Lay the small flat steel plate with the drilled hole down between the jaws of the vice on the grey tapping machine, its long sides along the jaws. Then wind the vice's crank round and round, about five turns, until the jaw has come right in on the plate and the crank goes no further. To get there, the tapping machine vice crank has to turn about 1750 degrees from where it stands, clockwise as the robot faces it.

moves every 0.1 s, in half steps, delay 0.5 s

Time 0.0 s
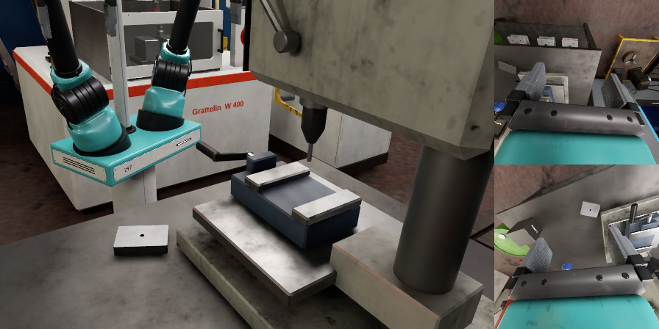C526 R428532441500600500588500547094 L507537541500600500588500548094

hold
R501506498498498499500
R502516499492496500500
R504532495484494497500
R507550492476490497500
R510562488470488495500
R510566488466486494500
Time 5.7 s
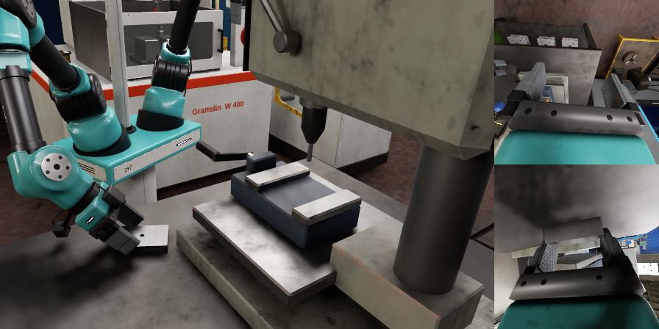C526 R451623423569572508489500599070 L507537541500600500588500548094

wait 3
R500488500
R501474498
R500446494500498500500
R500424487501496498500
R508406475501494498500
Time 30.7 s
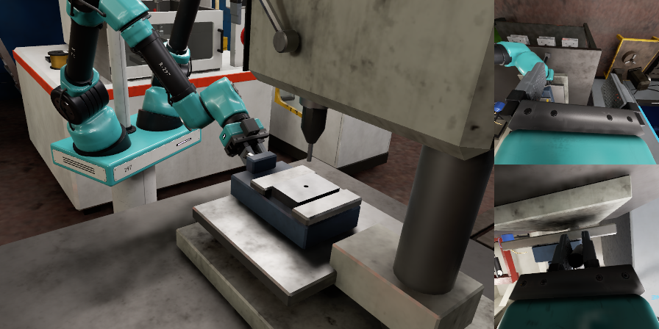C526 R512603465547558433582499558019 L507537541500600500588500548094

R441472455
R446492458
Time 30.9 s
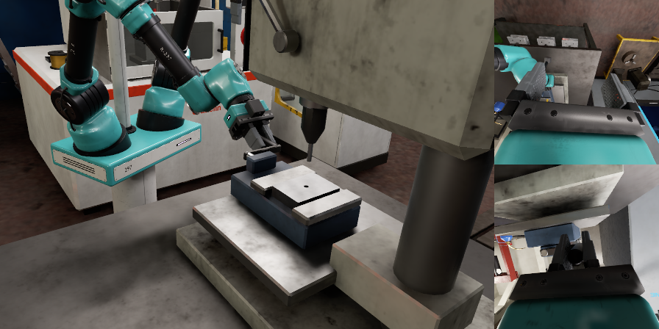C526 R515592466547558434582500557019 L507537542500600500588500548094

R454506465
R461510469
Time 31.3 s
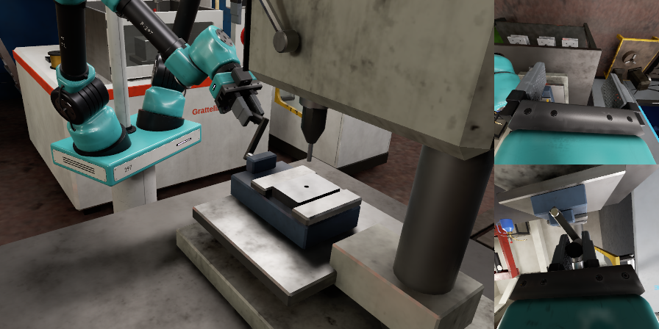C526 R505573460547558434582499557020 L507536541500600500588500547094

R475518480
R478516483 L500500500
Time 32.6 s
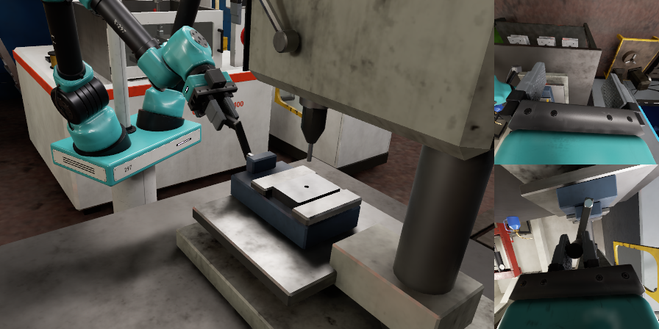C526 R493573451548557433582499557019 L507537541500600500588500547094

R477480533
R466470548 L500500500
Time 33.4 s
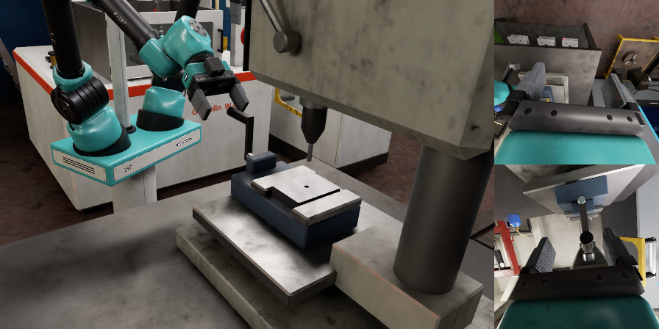C526 R491568460547557433582500557080 L507537541500600500588500548094

R493494510
hold
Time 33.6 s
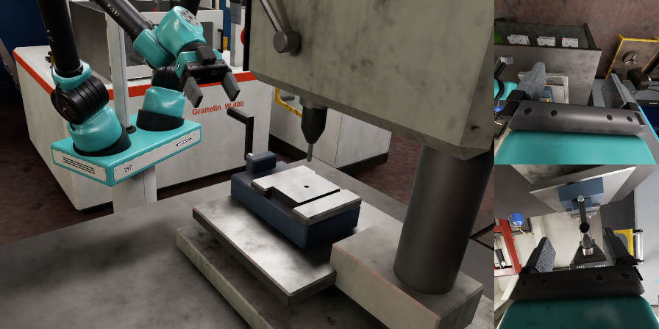C526 R486564467547557433582500557080 L507537541500600500588500548094

R500500500
hold
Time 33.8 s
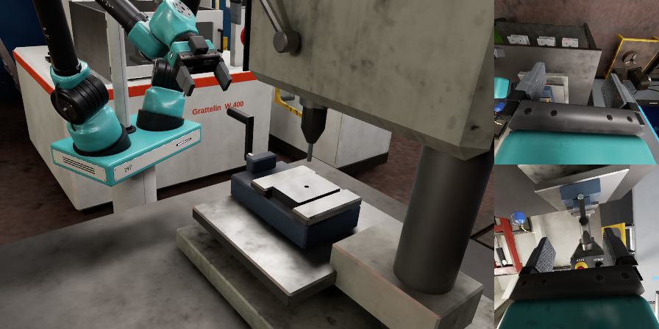C526 R482560473547557433582500557080 L507537541500600500588500548094

hold
hold
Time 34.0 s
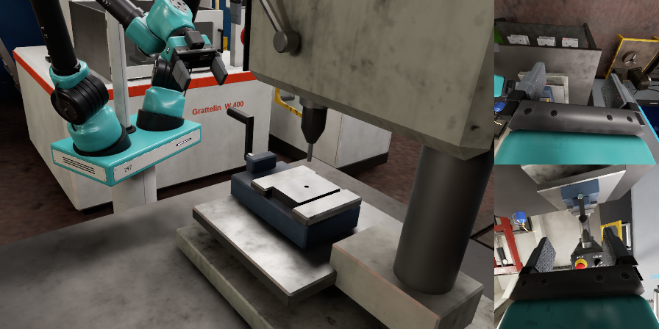C526 R480559476547557433582500557080 L507537541500600500588500548094

hold
hold
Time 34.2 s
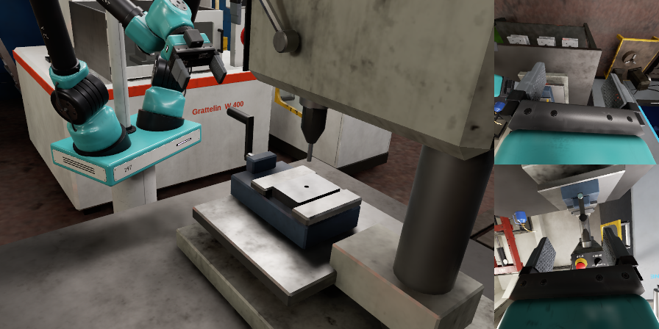C526 R480558477547557433582500557080 L507537541500600500588500548094

hold
hold
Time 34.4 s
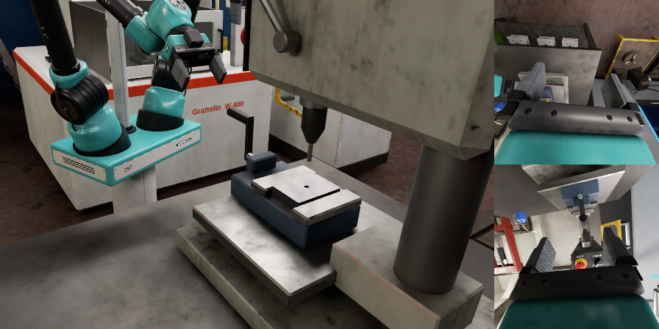C526 R479558477547557433582500557080 L507537541500600500588500548094

hold
hold
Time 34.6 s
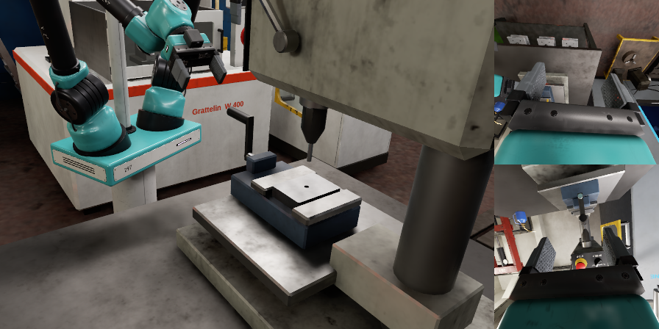C526 R479558477547557433582500557080 L507537541500600500588500548094

hold
hold
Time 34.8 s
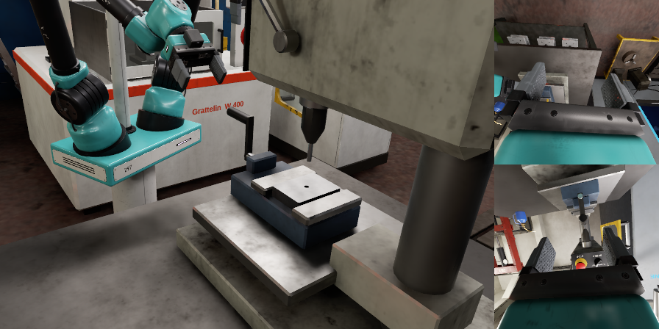C526 R479558477547557433582500557080 L507537541500600500588500548094

done
